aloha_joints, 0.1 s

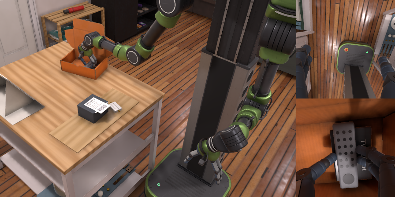R joints 90 23 67 4 -49 157, 58 -825 42, -19 -6 -98, -30 95 0, 36, tips 0 -25 145, 12 27 147, -12 28 146. L joints 5 -15 126 42 -105 99, 365 174 118, 5 0 -100, 4 -100 0, 126, tips 0 75 145, 12 -74 147, -12 -74 147. Torso joints 668. Base. Camera 1098 394 1051, -64 -45 -63, -61 79 6
[0.089, -0.270, 2.191, 0.730, -1.829, 1.728, 1.00, 0.000, 0.075, 0.145, 0.012, -0.074, 0.147, -0.012, -0.074, 0.147, 1.573, 0.398, 1.173, 0.065, -0.850, 2.734, 0.28, 0.000, -0.025, 0.145, 0.012, 0.027, 0.147, -0.012, 0.028, 0.146, 0.668, 0.000, 0.000, 0.000]

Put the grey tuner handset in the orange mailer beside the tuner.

[0.089, -0.269, 2.191, 0.730, -1.829, 1.729, 1.00, 0.000, 0.075, 0.146, 0.012, -0.074, 0.147, -0.012, -0.074, 0.147, 1.573, 0.396, 1.171, 0.065, -0.844, 2.733, 0.30, 0.000, -0.027, 0.145, 0.012, 0.030, 0.147, -0.012, 0.030, 0.146, 0.668, 0.000, 0.000, 0.000]
